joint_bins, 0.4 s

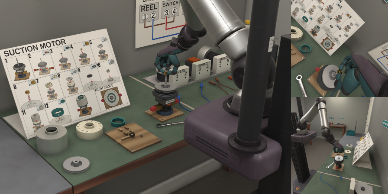R joints -5 48 -41 102 -86 -46 73, 566 -151 167, -1 0 -100, 97 23 -1, 4, tips 18 33 106, 18 60 108, 7 45 65, -10 41 58, -21 41 52. Torso joints 788. Base. Camera -594 898 808, 70 -57 -43, -63 -78 2

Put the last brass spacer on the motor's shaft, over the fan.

130 128 130 130 134 127 121 1 128 128 128 128 128 128 128 128 128 128 128 128 128 128 128 128 128 128 128
